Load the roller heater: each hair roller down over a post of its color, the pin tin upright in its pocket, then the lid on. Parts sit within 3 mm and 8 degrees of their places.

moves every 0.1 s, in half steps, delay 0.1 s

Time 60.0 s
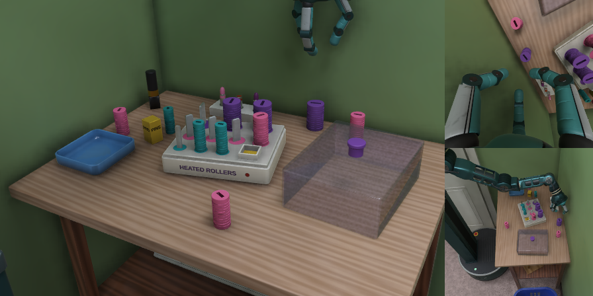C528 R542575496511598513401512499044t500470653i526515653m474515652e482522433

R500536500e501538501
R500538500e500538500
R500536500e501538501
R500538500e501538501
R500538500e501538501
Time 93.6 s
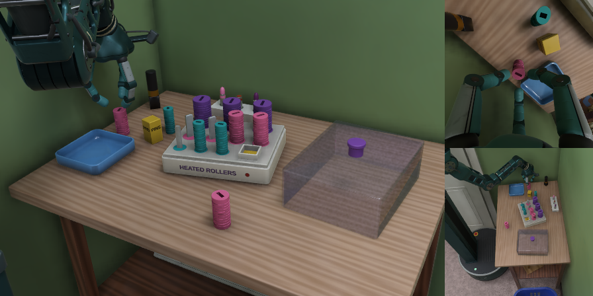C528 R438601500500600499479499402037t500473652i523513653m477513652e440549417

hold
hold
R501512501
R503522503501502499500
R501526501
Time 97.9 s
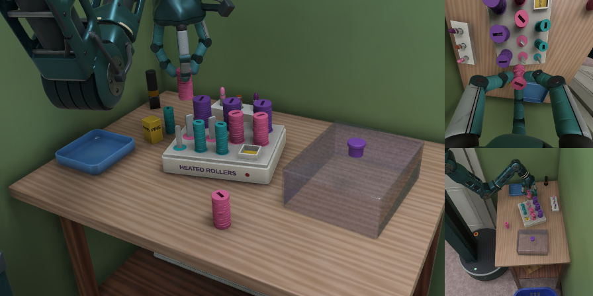C528 R479578475500600500420500439023t500481652i516509652m482510652e452553408

R543520474500520500500
R526522483501512499500
R512518492500506497500
R504510498499502499500
hold
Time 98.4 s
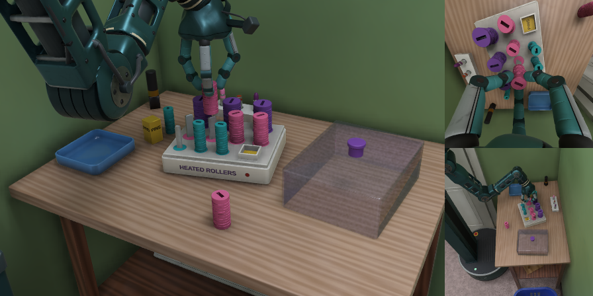C528 R489583469500600501412501453023t500481652i516509652m482510652e454555404

hold
hold
hold
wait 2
R500502500501502501500
R500504500503504503500
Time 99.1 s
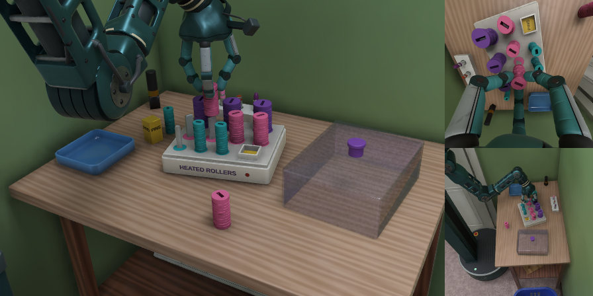C528 R489584469500600500412500453023t500481652i516509652m482510652e454555404

R499508499
R499510499
R500510500
R500510500
R500510500
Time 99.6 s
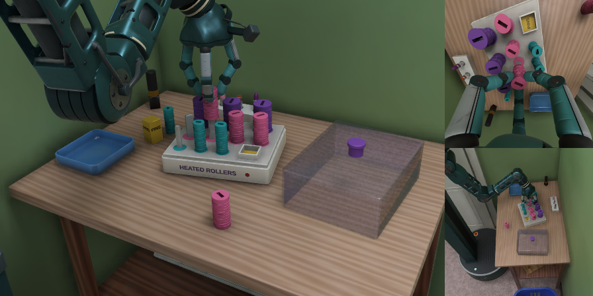C528 R489586469499600501411500455023t500481652i516509652m482510652e454555403

R500510500
R500510500
R500510500
R500510500
R500510500
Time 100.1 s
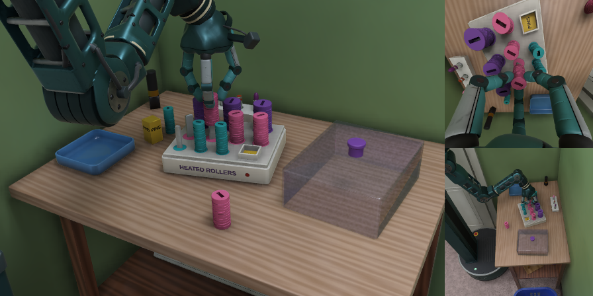C528 R489589469499600501411500455023t500481652i516509652m482510652e454555402

R500510500
R500510500
R500510500t500509496i488494494m513491493
R500510500
R500510500
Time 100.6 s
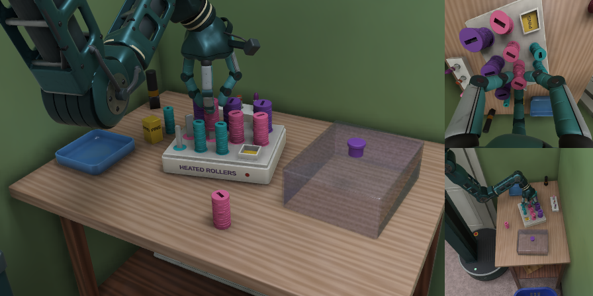C528 R489592469499600501411500455023t500481652i516509652m482510652e453556401

R500512500
R500512500
R500510500
R500508500
R500510500
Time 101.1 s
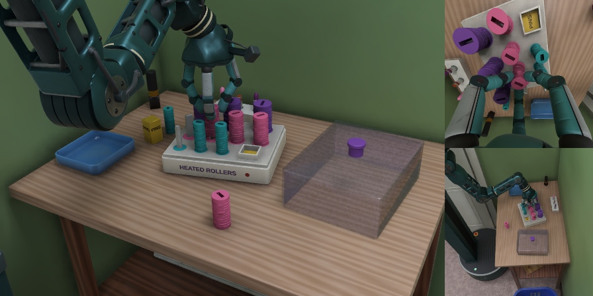C528 R489595469499600501411500455023t500481652i516509652m482510652e453556401

R500510500
R500510500
R500508500
hold
hold
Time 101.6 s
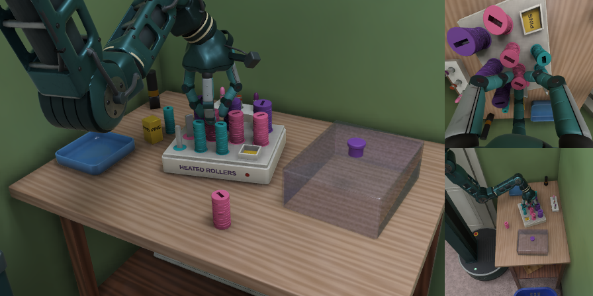C528 R489597469499600501411500455023t500481652i516509652m482510652e453556400

Rt500505498i493497497m507496497
R500500500t500501500i499500500m501500500
R500498500t500499500i501500500m499500500
R500496500t500498500i501501500m499501500
R500494500t500498500i502501500m498501500
R500490500t500498500i502501500
R500480500500502500500t500498500m498501500
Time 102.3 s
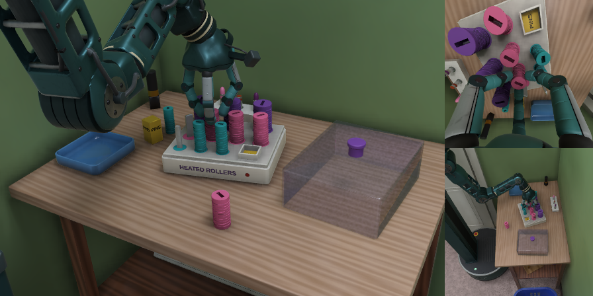C528 R489597469499600501411500455028t500478652i518511652m480512652e453556400

R497472506500506500500t500498500i502501500
R488470525503520500500t500498500i502501500
R477474546506536500500i502501500
R472484569506544500500
R470494586507546501500
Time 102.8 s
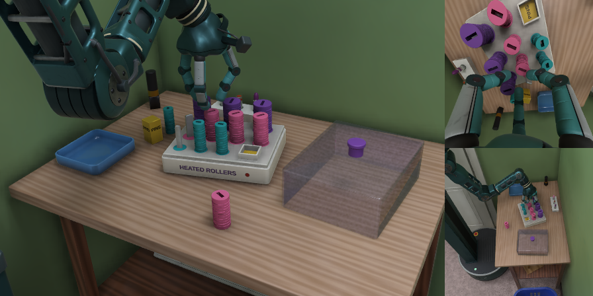C528 R486590474500600504405501469033t500475652i521512652m478513652e453554406

R469498593507548501500
R469498591509550502500
R468498576510554504500
R464500557509558505500
R463504534507562507500
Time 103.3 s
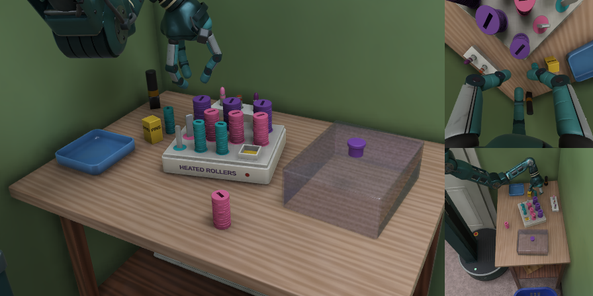C528 R477589498501599511401499516034t500475652i522513652m478513652e451540429

R462508514507564507500
R464516497506562508500
R465524487506560508500
R471536481505550507500
R478542483503538506500
